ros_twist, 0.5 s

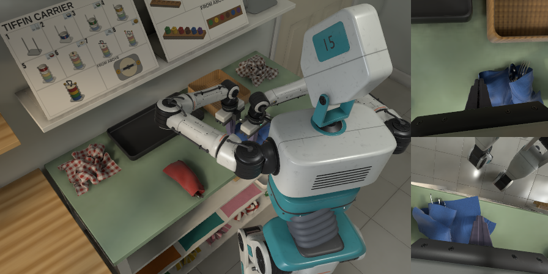R 358 105 794, 4 0 -100, -55 84 -2, 0. L 435 174 798, 0 -9 -100, 56 -83 7, 2. Base. Camera -576 505 1942, 66 -14 -74, -21 -98 0

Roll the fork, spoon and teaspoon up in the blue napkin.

right_twist: {linear: {x: -0.002, y: 0.001, z: 0.007}, angular: {x: -0.01, y: 0.00, z: -0.13}}
right_gripper: {position: 0.015}
left_twist: {linear: {x: 0.006, y: 0.002, z: 0.006}, angular: {x: 0.00, y: 0.06, z: 0.00}}
left_gripper: {position: 0.000}
cmd_vel: {linear: {x: 0.000, y: 0.000}, angular: {z: 0.000}}
